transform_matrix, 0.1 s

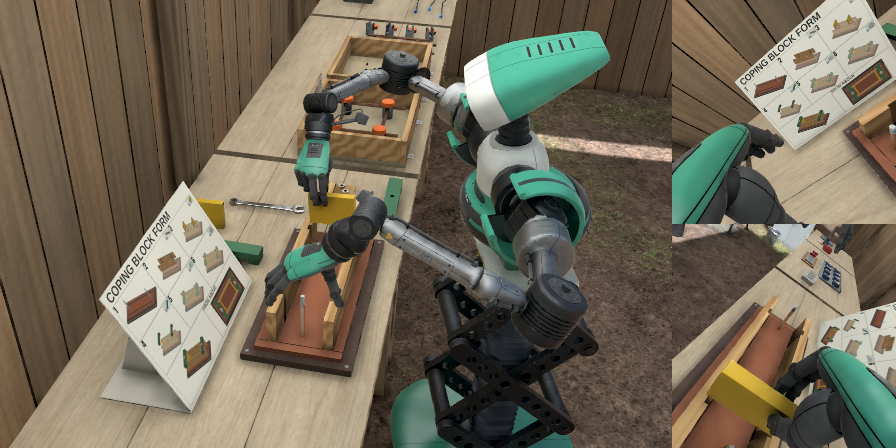R 447 -87 197, -9 2 -100, 27 96 0, 13, tips 16 31 124, 23 59 125, 6 58 125, -10 43 56, -22 42 51. L 497 373 281, 0 0 -100, -97 25 0, 96, tips 15 12 123, 21 -106 124, 4 -106 125, -13 -107 122, -28 -104 102. Base. Camera 526 1413 1148, -6 -82 -56, -100 6 3
right matrix: -0.959 0.269 -0.087 0.447 0.268 0.963 0.021 -0.087 0.090 -0.003 -0.996 0.197; gripper: 0.013; thumb: 0.016 0.031 0.124; index: 0.023 0.059 0.125; middle: 0.006 0.058 0.125; ring: -0.010 0.043 0.056; little: -0.022 0.042 0.051
left matrix: -0.253 -0.968 -0.002 0.497 -0.968 0.253 -0.001 0.373 0.002 0.002 -1.000 0.281; gripper: 0.096; thumb: 0.015 0.012 0.123; index: 0.021 -0.106 0.124; middle: 0.004 -0.106 0.125; ring: -0.013 -0.107 0.122; little: -0.028 -0.104 0.102
base: 0.000 0.000 0.000

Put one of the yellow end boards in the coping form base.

right matrix: -0.961 0.261 -0.090 0.448 0.260 0.965 0.025 -0.087 0.093 0.000 -0.996 0.197; gripper: 0.000; thumb: 0.017 0.048 0.119; index: 0.022 0.051 0.123; middle: 0.006 0.051 0.122; ring: -0.010 0.043 0.055; little: -0.021 0.041 0.051
left matrix: -0.252 -0.968 -0.002 0.497 -0.968 0.252 -0.002 0.374 0.002 0.002 -1.000 0.281
